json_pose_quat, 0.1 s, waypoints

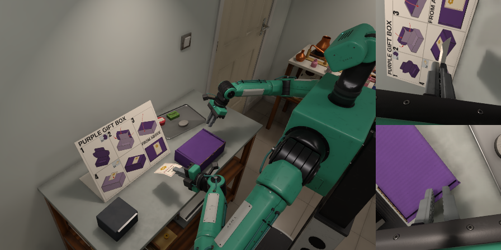R 559 -102 146, 16 27 -95, 87 -50 0, 14. L 474 265 159, 95 0 -30, -30 -1 -95, 0. Base. Camera 16 889 1082, 43 -63 -65, -78 -62 9
{"right": {"position": [0.559, -0.102, 0.146], "rotation": [0.079, -0.855, -0.493, -0.137], "gripper": 0.014}, "left": {"position": [0.474, 0.265, 0.159], "rotation": [0.413, -0.574, 0.568, -0.421], "gripper": 0.000}, "base": [0.000, 0.000, 0.000]}

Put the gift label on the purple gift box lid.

{"right": {"rotation": [0.079, -0.855, -0.495, -0.134]}, "left": {"position": [0.477, 0.211, 0.159], "rotation": [0.413, -0.586, 0.563, -0.411]}, "base": [-0.001, 0.001, 0.000]}
